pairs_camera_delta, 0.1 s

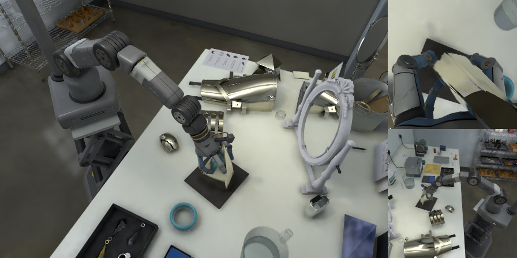R 82 119 873, 45 76 48, -83 55 -9, 63, tips 0 -47 122, 34 0 122, 0 30 123, -36 0 123. Camera 865, -1 -62 -78

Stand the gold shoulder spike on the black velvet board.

position x=+0 y=+0 z=+0 grip=+1 thumb thumb_x=+0 thumb_y=-2 thumb_z=+0 index index_x=+2 index_y=+0 index_z=+0 middle middle_x=+0 middle_y=+2 middle_z=+0 ring ring_x=-2 ring_y=+0 ring_z=+0
